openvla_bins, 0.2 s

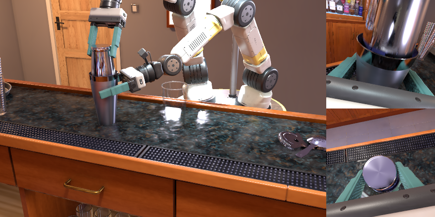R -195 -177 1111, -14 98 -13, -95 -10 28, 68. L -210 -61 1149, -89 35 -30, -42 -32 85, 87. Camera 484, -1 -93 -37

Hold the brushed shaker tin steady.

128 128 128 128 128 128 134 128 128 128 128 128 128 179
